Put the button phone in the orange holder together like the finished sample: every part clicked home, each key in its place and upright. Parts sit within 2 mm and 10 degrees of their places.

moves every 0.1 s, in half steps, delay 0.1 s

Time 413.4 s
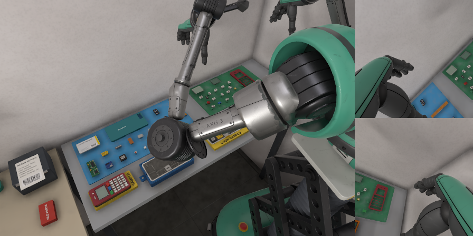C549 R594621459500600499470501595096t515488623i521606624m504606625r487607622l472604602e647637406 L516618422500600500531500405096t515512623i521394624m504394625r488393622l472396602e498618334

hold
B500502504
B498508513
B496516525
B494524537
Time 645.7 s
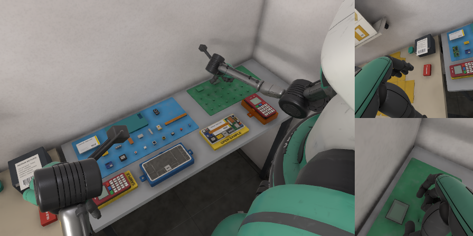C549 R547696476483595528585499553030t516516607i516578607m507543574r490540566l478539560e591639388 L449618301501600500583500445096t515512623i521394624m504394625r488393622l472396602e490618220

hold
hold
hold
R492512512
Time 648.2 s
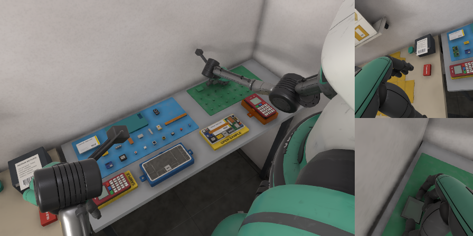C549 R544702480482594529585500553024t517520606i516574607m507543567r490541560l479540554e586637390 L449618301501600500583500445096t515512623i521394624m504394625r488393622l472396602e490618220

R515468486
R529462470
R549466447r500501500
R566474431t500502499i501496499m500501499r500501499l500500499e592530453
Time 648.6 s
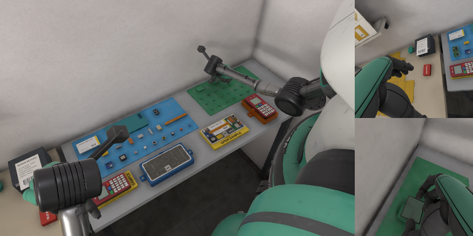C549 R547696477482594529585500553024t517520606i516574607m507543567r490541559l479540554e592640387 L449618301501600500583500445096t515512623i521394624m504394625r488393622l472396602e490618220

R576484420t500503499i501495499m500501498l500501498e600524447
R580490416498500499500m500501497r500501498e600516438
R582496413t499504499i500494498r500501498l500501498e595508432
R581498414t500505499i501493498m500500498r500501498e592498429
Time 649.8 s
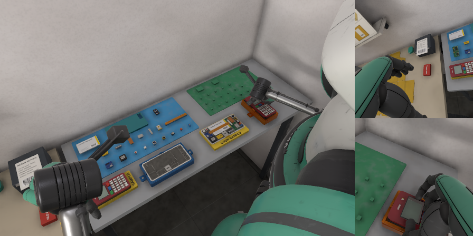C549 R582694439482594529585500553025t516520607i517573608m507545563r490543557l478542552e633643357 L449618301501600500583500445096t515512623i521394624m504394625r488393622l472396602e490618220

Rm500500502
R500504500
R500510500500502500500
R500510500
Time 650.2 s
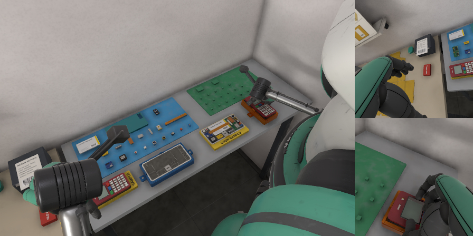C549 R582694440482594529585500553024t516520607i516573608m507544566r490542559l479541553e633643357 L449618301501600500583500445096t515512623i521394624m504394625r488393622l472396602e490618220

R500508500i501498500r500500501
Rt500501500i500499500r500500501
Rt500499500i500501500r500500499
R501494498t499499500r500500499
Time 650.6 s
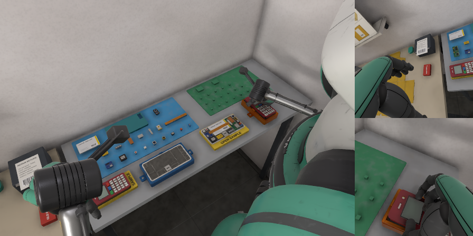C549 R582696440483594529585499552024t516520606i517573608m507545566r490542559l479541553e633643356 L449618301501600500583500445096t515512623i521394624m504394625r488393622l472396602e490618220

R500490500498500499500t500500499i500499500m500499508r500499507l500498506
R500492500488500492500t500503499i500496499m500499506r500499506l500499505
R500496500479500487500t501504499i501495499m500500501r500500502l500500501
R499498502474500485500t501503500i501496500m500500502r500500502l500500502
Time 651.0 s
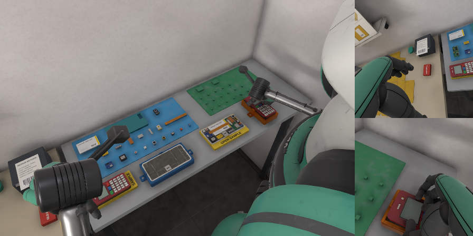C549 R582695439485595526585499553023t516520606i517573607m507543572r490540564l479539558e632643358 L449618301501600500583500445096t515512623i521394624m504394625r488393622l472396602e490618220

R499500502472500483500t501502501i501496501e476502543
R499500502473500482500i500498501
R499500502476500484500t500503500
R499502502484500491500t500501500
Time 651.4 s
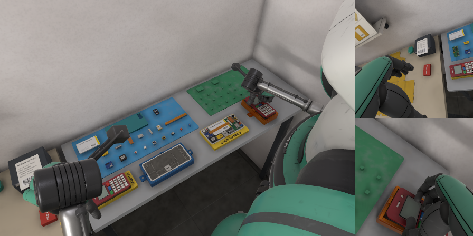C549 R582695439497600507585499552017t517523606i518568608m507543574r490540566l478539559e626644366 L449618301501600500583500445096t515512623i521394624m504394625r488393622l472396602e490618220

R500506500t500502499i500497499l500500499
R501514498t500501500i500499500l501500500
R501524498i500498500
R503530497t500503500i500497500m500500498r500500498l500500499
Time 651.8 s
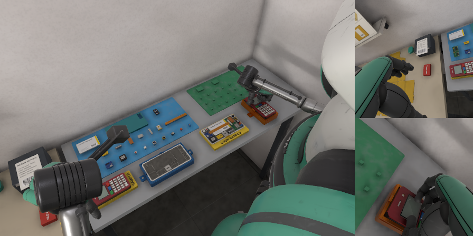C549 R582696439501600500585499552014t517525605i517566606m507543574r490540566l479539559e624644368 L449618301501600500583500445096t515512623i521394624m504394625r488393622l472396602e490618220

R503538497t501505499i501495499m500500497r500500497l500500497
R503538497m500500497l501500497
Rt501503501m500500497r500500497l501501497
Ri500497502m500500497r500500497
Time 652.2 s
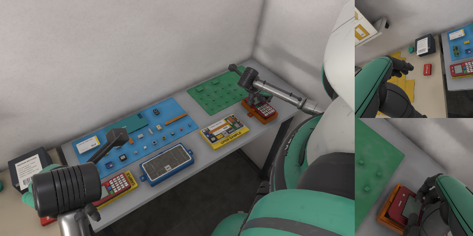C549 R583697439501600501585499552008t517530602i518563603m507543571r490540563l479539557e624644368 L449618300501600501583500445096t515512623i521394624m504394625r488393622l472396602e490618220

Rt501501503m500500497l500500498
R501528496r500500498l500500498
R501506496t500498503i499501503m499500500r499500500l501500500
R503480497t500495504i499504504m500500504r500500502l500500503
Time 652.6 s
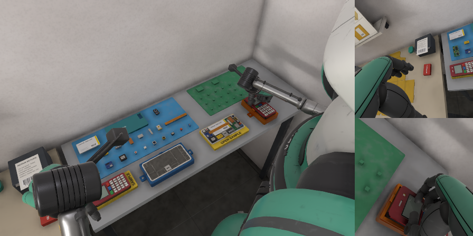C549 R583697439501600501585499552006t517532603i518563604m507543568r491540560l479540554e624644368 L449618300501600500583500445096t515512623i521394624m504394625r488393622l472396602e490618220

R503458497t500493503i499507503m500500506r500498503
R501440496t500496502i499505502m500500506r500499503e511492509
R503432487t499492501i499507501l500500502e515492508
R506430478t498488502i498511502r500500502l500500502e510498495
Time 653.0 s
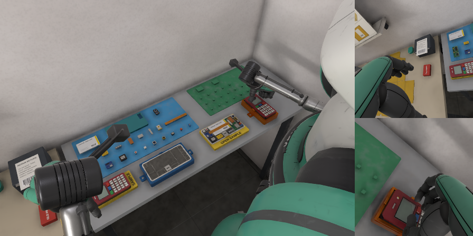C549 R583689438501600500585500552015t517526606i517568607m506543573r490539563l479539557e625644369 L449618301501600500583500445096t515512623i521394624m504394625r488393622l472396602e490618221

R509434465500500500500t497484509i498515509r500500502e474524445
R515440452t498485514i498517517r500501501e440538402
R521454443t500484515i500514515r500501501e446528401
R519470445t501482509i500515507e471512421
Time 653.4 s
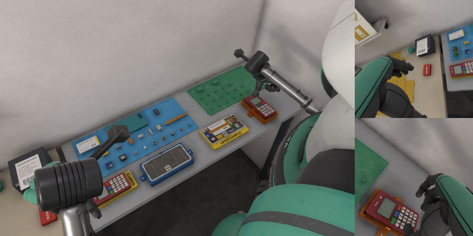C549 R585673429500600500585500553043t514508618i514588622m506543575r490540565l479539559e618649353 L449618301501600500583500445096t515512623i521394624m504394625r488393622l472396602e490618220

R516484455t501483503i501515500e491502447
R512494468e503498466
R506498484t500494499
hold
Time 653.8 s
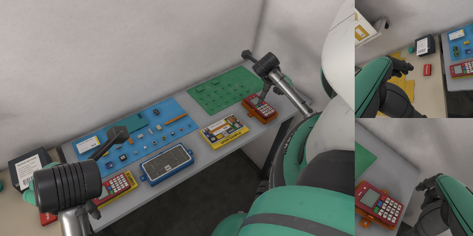C549 R588670421501600500585499553069t515490624i515605624m506543575r490540566l479539559e618649345 L449618301501600500583500445096t515512623i521394624m504394625r488393622l472396602e490618220

R500500500500502500500
hold
hold
hold
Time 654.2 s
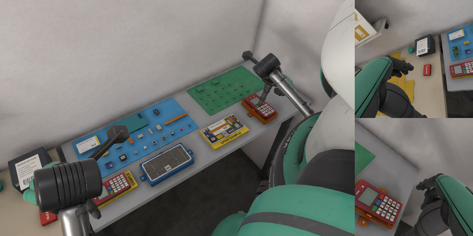C549 R588670421501600500585499552072t515488623i515606624m506543575r490540566l479539559e618649344 L449618301501600500583500445096t515512623i521394624m504394625r488393622l472396602e490618220

hold
hold
hold
hold
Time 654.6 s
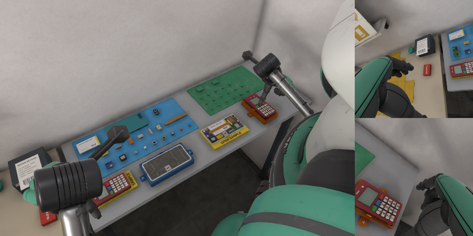C549 R588670421501600500585499552072t515488623i515606624m506543575r490540566l479539559e618649345 L449618301501600500583500445096t515512623i521394624m504394625r488393622l472396602e490618220

hold
hold
hold
hold
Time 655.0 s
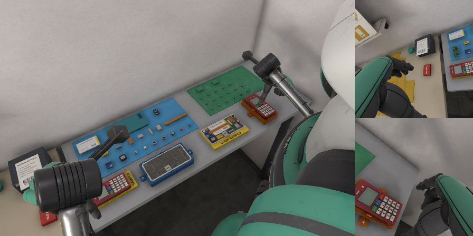C549 R588670421501600500585499552072t515488623i515606624m506543575r490540566l479539559e618649345 L449618301501600500583500445096t515512623i521394624m504394625r488393622l472396602e490618220

done
